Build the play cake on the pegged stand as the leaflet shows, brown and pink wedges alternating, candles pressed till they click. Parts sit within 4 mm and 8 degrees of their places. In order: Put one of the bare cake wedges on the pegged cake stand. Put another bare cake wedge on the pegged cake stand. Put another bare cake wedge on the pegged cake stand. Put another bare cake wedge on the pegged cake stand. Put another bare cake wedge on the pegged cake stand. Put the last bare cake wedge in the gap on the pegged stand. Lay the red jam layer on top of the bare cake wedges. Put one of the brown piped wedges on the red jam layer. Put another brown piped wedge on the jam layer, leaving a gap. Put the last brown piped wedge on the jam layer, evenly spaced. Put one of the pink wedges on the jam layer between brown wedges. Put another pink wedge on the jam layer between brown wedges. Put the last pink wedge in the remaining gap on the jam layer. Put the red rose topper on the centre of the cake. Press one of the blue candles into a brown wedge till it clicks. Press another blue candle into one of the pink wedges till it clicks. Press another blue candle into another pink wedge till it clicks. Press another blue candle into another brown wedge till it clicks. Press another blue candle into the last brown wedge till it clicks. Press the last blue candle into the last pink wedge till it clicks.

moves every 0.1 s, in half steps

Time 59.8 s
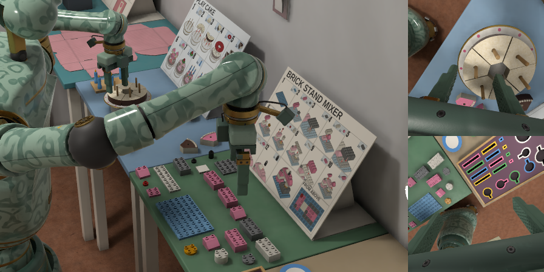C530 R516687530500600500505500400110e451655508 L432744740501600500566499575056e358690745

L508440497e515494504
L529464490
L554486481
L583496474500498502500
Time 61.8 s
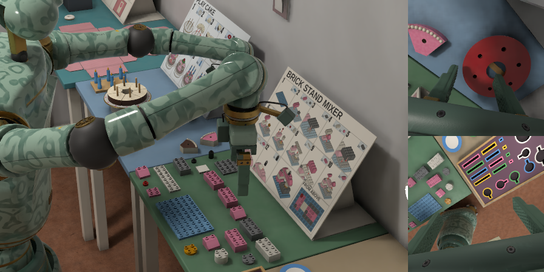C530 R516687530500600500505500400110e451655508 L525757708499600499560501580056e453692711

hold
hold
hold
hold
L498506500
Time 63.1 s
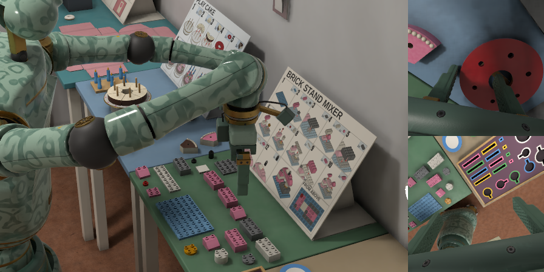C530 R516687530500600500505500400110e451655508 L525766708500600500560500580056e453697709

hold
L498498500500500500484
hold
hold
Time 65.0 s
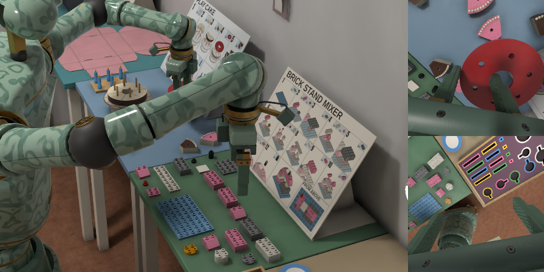C530 R516687530500600500505500400110e451655508 L481738710501600500543499590048e416681743

L383500546498482502500
L386500556498484502500
L389502568498484502500
L394504575500482502500
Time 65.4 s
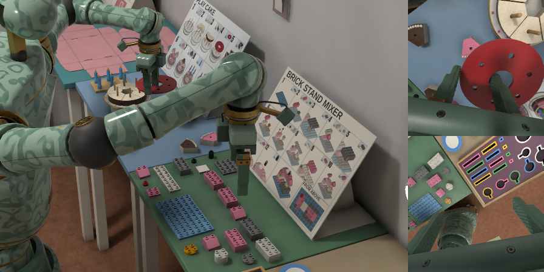C530 R516687530500600500505500400110e451655508 L461738720501600500533500594048e390685749

L406510576500484502500e387522497
L422516570500486502500e406522491
L448516551e439518491
L471510530500496502500
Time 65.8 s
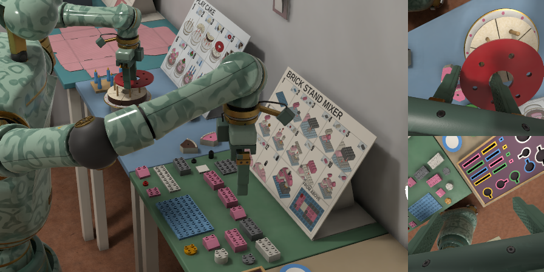C530 R516687530500600500505500400110e451655508 L442740736500600500523500597048e370689748

L489506511
hold
hold
L498498500
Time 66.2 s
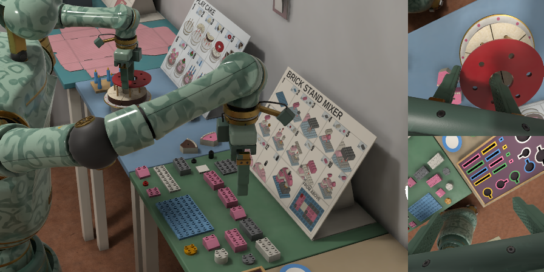C530 R516687530500600500505500400110e451655508 L441741738499600500522500598048e369689748

hold
L494500501
L492500501502500498500
L490500501
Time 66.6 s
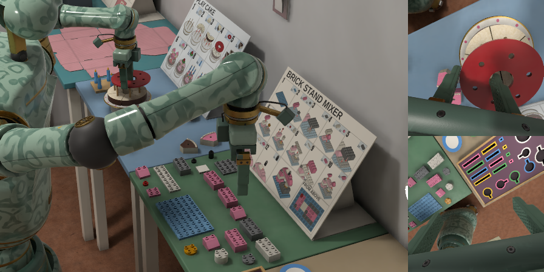C530 R516687530500600500505500400110e451655508 L440741738500600500522500598048e367689747

L488502501
L488502501
L488502503
L488502503500498500500
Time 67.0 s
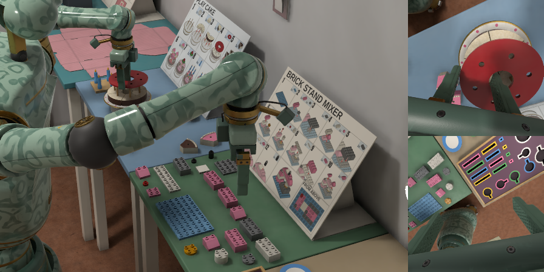C530 R516687530500600500505500400110e451655508 L438742738501600500522499598048e365690747

L490502501
L494504501
L498508500
L498510500
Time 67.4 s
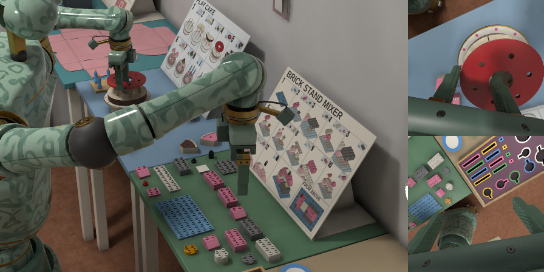C530 R516687530500600500505500400110e451655508 L436743739500600500521500598048e364690746

L500510500
L498510500
L498510500
L500508498
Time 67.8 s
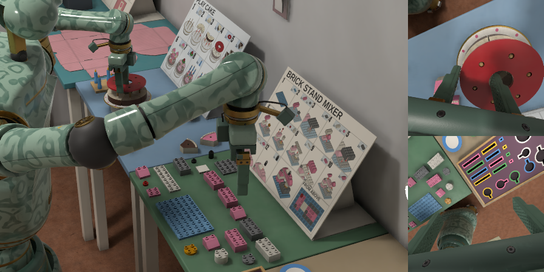C530 R516687530500600500505500400110e451655508 L436745739500600500521500598048e363690746

L500508498
L500510500
L498510500
L498510500
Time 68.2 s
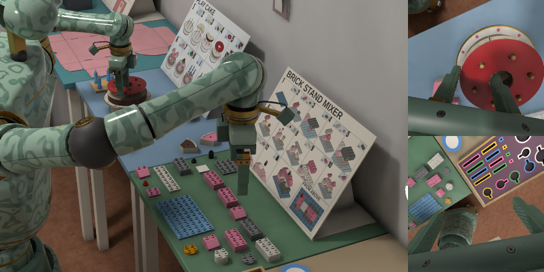C530 R516687530500600500505500400110e451655508 L436748739500600500521500598048e364690746

L498510500
L500510500
L500508500e502510502
L500508500
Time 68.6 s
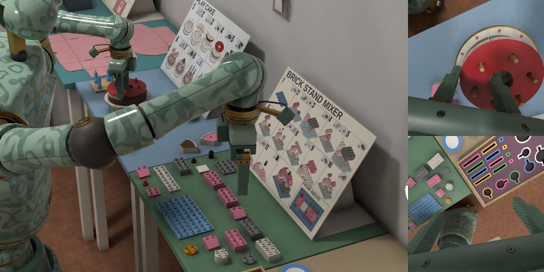C530 R516687530500600500505500400110e451655508 L436750739500600500521500598048e364691746

L500508500
L498510498
L498510498500500500510
L500506500500500500508
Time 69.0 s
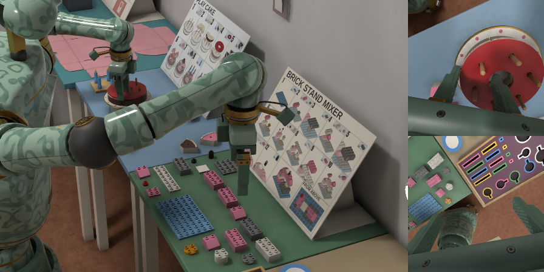C530 R516687530500600500505500400110e451655508 L436752738500600500521500598058e364692746

hold
hold
hold
hold
L498488498
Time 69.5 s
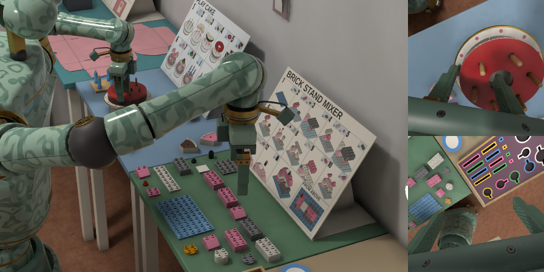C530 R516687530500600500505500400110e451655508 L436752739500600500521500598056e364692746

L498474500
L498450500
L498434498
L501442490500506500500
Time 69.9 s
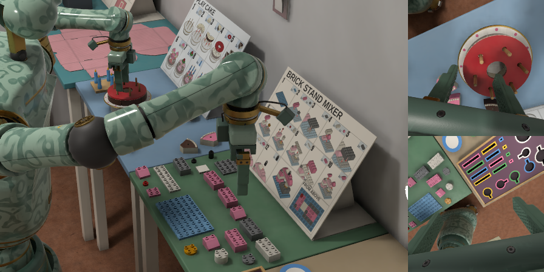C530 R516687530500600500505500400110e451655508 L436741738501600500521499598056e363690746

L504464479500514502500
L510484448500532502500e525500507
L516494417500550500500e539500509
L521500391500564500500e558492513
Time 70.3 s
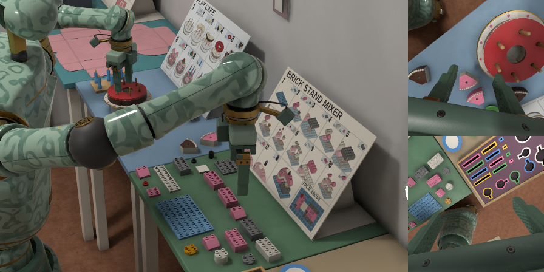C530 R516687530500600500505500400110e451655508 L438738728500600501542499591056e368689748

L522506379500572500500e578482513
L523528372498576500500
L523550374498576500500
L521564387498570500500
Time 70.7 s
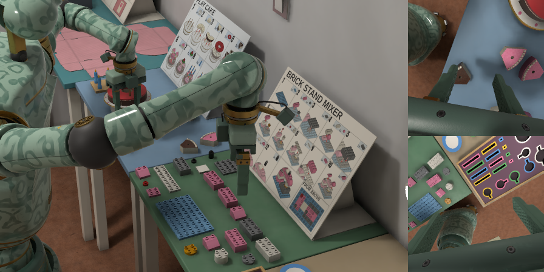C530 R516687530500600500505500400110e451655508 L444746699500600501586500551056e389686750

L517566403498558500500
L510550434498540498500e580502482
L506528463498522498500
L502510486
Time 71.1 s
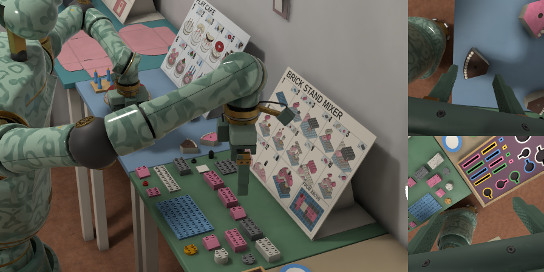C530 R516687530500600500505500400110e451655508 L446755687500600500596500528056e406686747

hold
hold
hold
L500510500
L502520500
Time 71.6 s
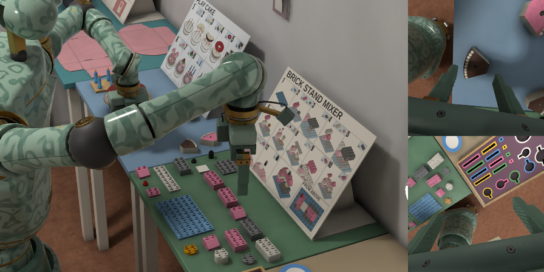C530 R516687530500600500505500400110e451655508 L446755687500600500596500528056e407686747

L502534500
L500540498
L500540498
L500534500
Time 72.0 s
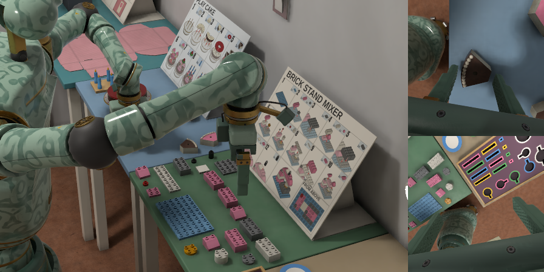C530 R516687530500600500505500400110e451655508 L447764686500600499596500528056e409689746

L498522500
L498508500502500500484
hold
L500496500
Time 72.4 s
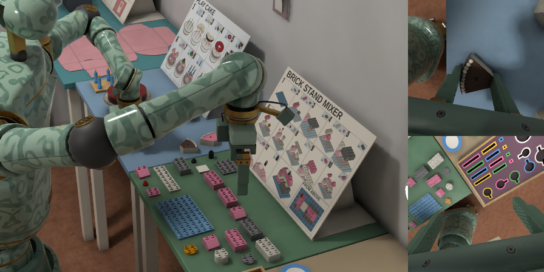C530 R516687530500600500505500400110e451655508 L446767686500600500596500528045e410690745

hold
hold
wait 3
L500490500
L498478500
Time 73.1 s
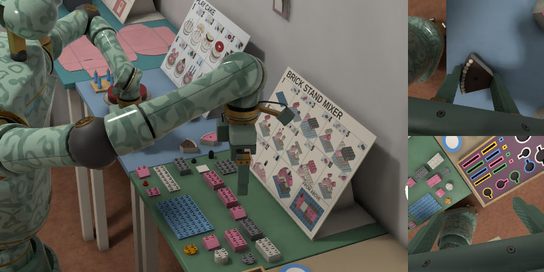C530 R516687530500600500505500400110e451655508 L447766686500600500596500528045e410690745

L498452504500496500500
L497426512500490500500
L495408529498474500500
L494404549500456500500
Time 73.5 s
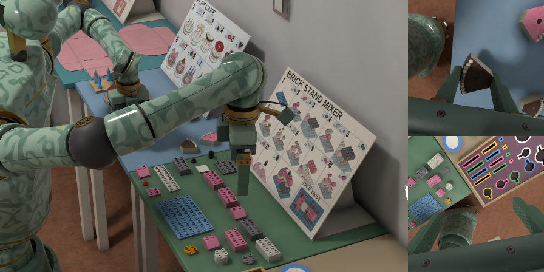C530 R516687530500600500505500400110e451655508 L446752689500600500593500537045e403686748

L492412567500438500500
L491428580500428502500
L490456586500422502500
L490480588500422502500
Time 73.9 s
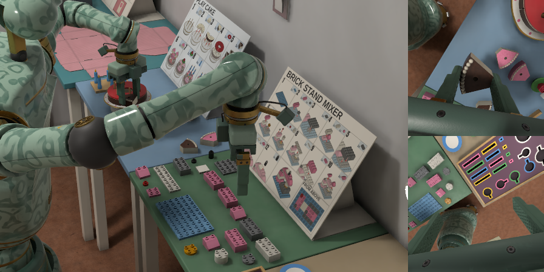C530 R516687530500600500505500400110e451655508 L445737705500600499565500576045e386685750

L491494590500420500500
L491498590500420500500e445516496
L491500590502422502500e455516497
L492502586502424502500e463512496
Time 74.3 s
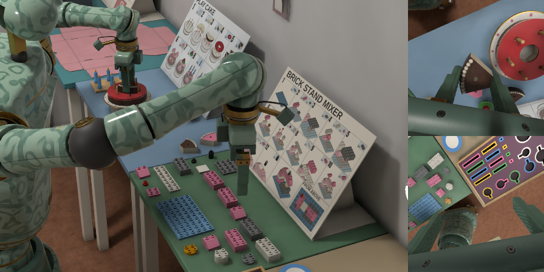C530 R516687530500600500505500400110e451655508 L443736722500600499520501598045e375688749

L491508578502430500500e469506498
L492514565500442500500e477504497
L495514543500462500500e488504499
L499510522502480500500
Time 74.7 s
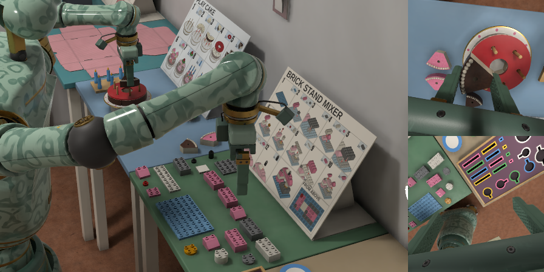C530 R515687530500600500505500400110e451655508 L442739737500600499472501596045e370689748

L499504508
hold
hold
hold
hold
